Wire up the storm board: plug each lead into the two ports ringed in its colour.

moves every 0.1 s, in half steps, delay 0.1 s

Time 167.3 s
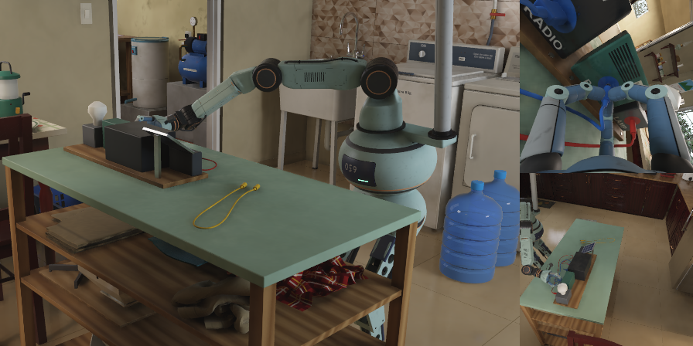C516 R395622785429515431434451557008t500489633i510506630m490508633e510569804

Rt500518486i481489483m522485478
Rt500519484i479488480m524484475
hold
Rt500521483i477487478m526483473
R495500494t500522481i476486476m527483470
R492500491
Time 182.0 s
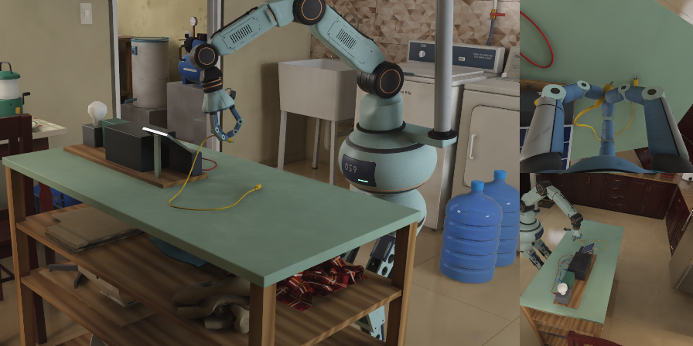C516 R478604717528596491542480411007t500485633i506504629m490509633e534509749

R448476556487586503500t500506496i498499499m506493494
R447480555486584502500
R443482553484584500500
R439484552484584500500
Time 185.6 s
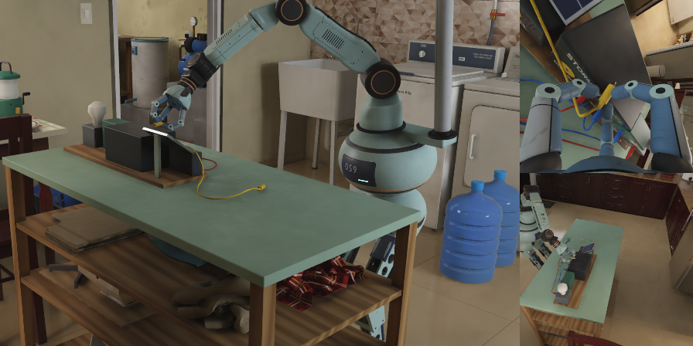C516 R422604749449568448414463536022t500480633i515509631m484511633e525511776

Rt500506500i501501501
Rt500500499i499500500m500499500
Rt500501499i496497498m503498498
Rt500503497i493495496m505496496
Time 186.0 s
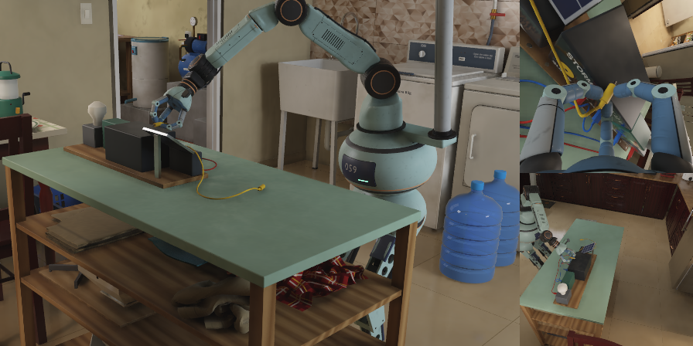C516 R422604749448567447415463537017t500486632i517510633m488508633e525511776

Rt500505497i491495495m507496495
hold
R500504500497500503500i493497497
R501506499491500508500i494497498
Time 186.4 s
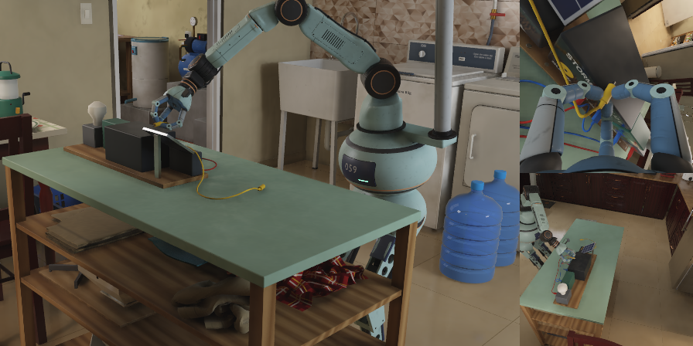C516 R422604749448566446415463537013t500487632i515508630m489507632e525511776

R503506500484500515500
R503506500475500523500m505496496
R501504501470500529500
R501502504470500532500
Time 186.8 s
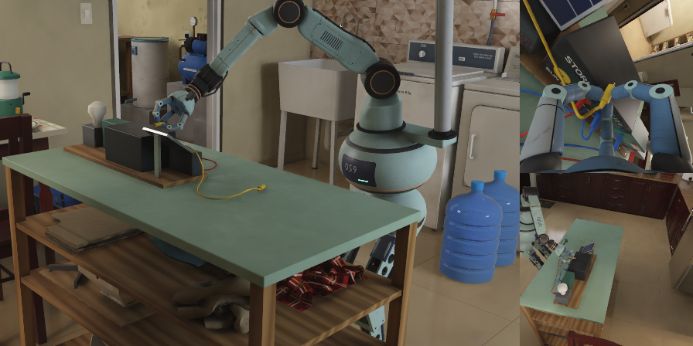C516 R422604748440550438420458543012t500487632i513508631m489507631e524513778

R501500507471502531500i497498499
R504498510477502526500
R510494515483500517500
R523494525490500509500t500502498i501500500m502496498
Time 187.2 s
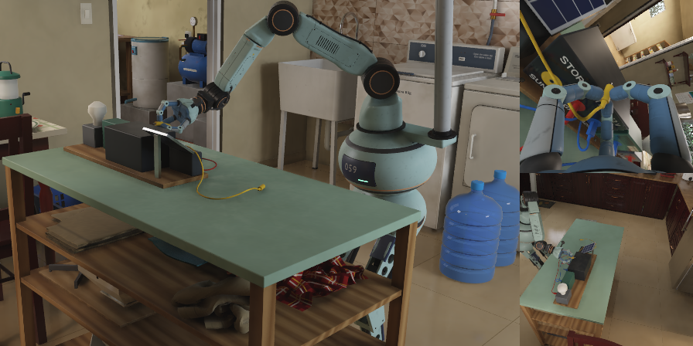C516 R423603750432525431430452552011t500487632i512507630m490507631e520519781

R529492530
R527496524
R517500517t500503498
hold
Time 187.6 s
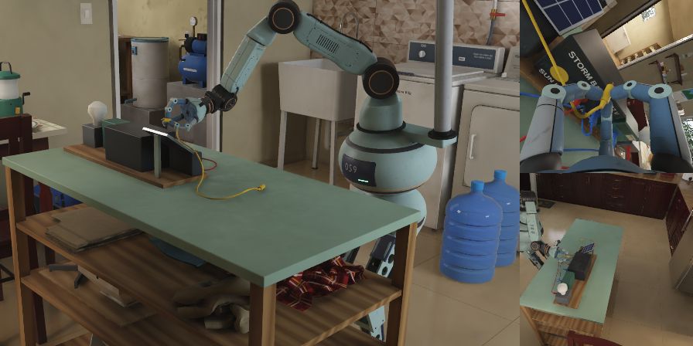C516 R429602755431521431431451554012t500486631i513507631m489507631e520518785

hold
R500500500
hold
R507502502t500505497i497498499m505495497
R520508501499502499500t500508495i493496496m509492493
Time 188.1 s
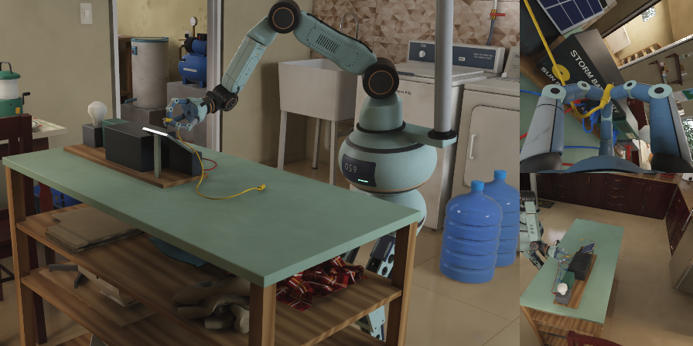C516 R429602756431521430431451554012t500486631i513507631m489507631e520518785

R541516501499502496500t500509495
R565528498496504493500i493496496m510492493
R571540496495504491500t500509495m509491493
R562554488495502494500t500510494i493496496m510491492
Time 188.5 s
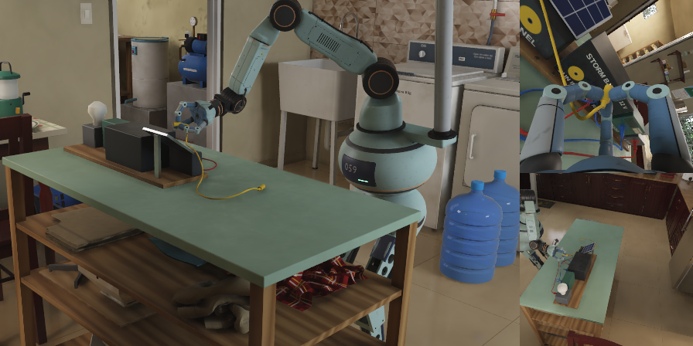C516 R438605756430522432431454556009t500487631i511506630m490506631e522516785

R535564479497500500500t500509494i494497497
R497566473498496510500
R473554473499496514500i495497497
R470536478499496514500t500510493i494496496m510490491
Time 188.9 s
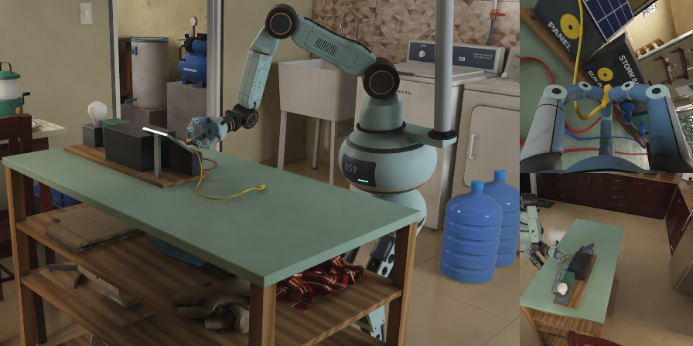C516 R445618752430519431431455557009t500488632i511506630m490506632e517524784

R478518487501498510500t500511492i492495495m512489489
R490506495t500509495i491495494m512493492
R497502500
hold
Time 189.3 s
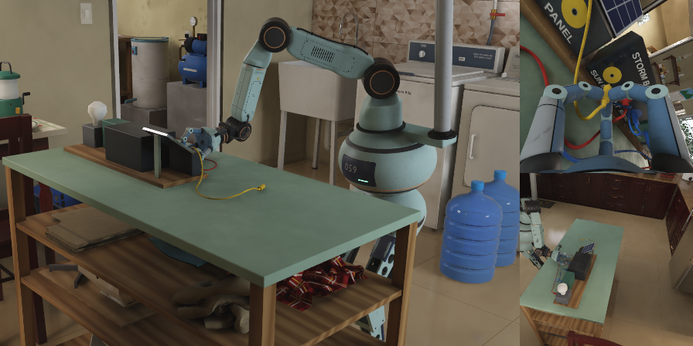C516 R441623749430514430434450556008t500488632i510506630m490506632e513533782

R500500500499500501500t500510494m512492491
hold
hold
R495496494501502499500
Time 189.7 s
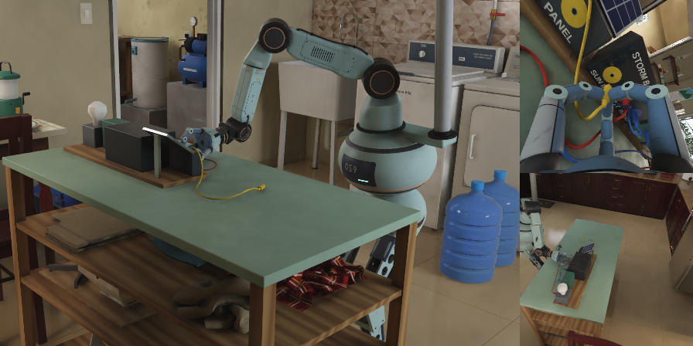C516 R441623749430514430434450556008t500488632i510506631m490507632e513533782

R489494488503502497500t500513491i487492489m516489486
R487492482504504496500i486492488m517489485
R484492482506506495500t500514490i485492488m518488485
R484494482
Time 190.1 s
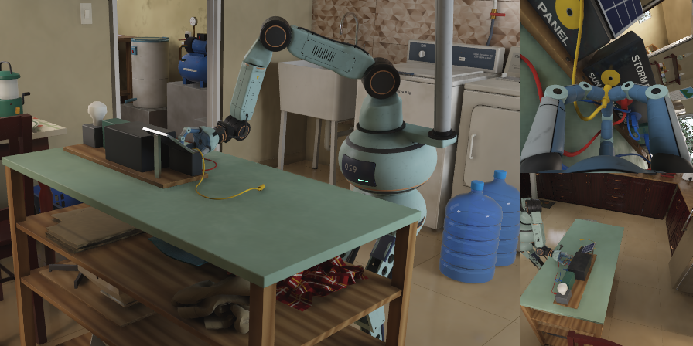C516 R439622747429516432434450557008t500488632i510506631m490507632e514531780

R487496485503502497500
R491500492t500515489i484491486m519488483
R495498494t500514490i485491487m518488485
R496500496t500516489i483490485m520487482
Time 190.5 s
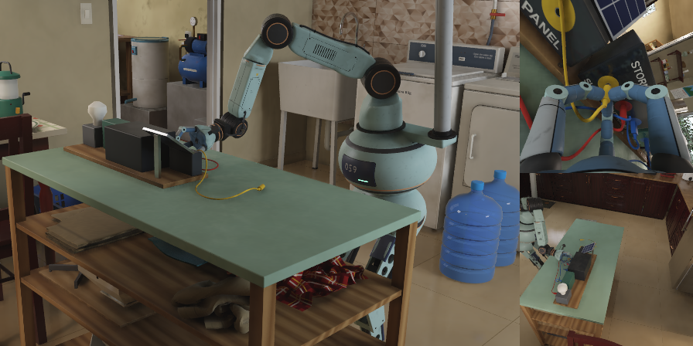C516 R436622744428520433434451557008t500489632i510506631m490507632e515530777

Rt500517487i481489483m522486480
Rt500519485i479488480m524485477
hold
Rt500520483i477487477m525484473
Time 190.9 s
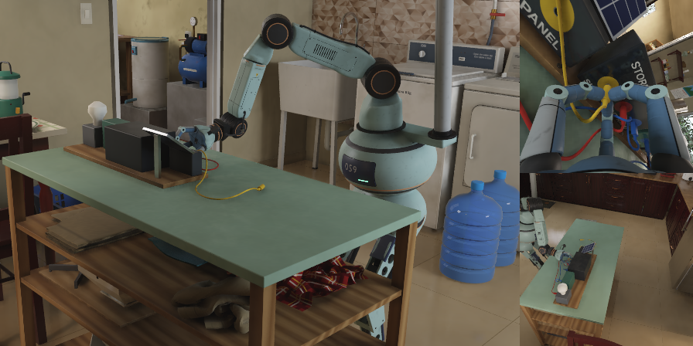C516 R436622744428520434434451557008t500489632i510506631m490507632e515530777

R496500496t500522482i476486475m527483471
R493500493
R489500488
R485500486
R484500485
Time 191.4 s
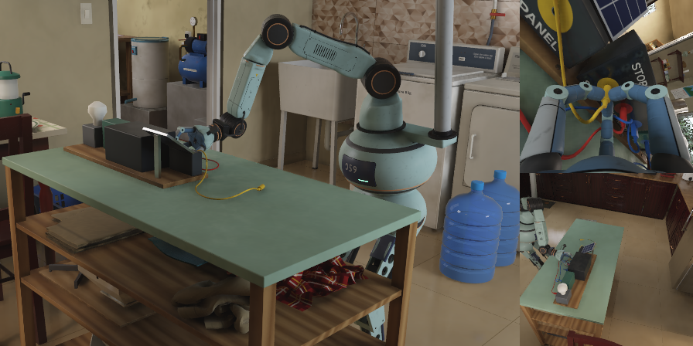C516 R435622743428520434434451557008t500489632i510506631m490507632e514530777

R487498485
R487498488
R487498488
hold
hold
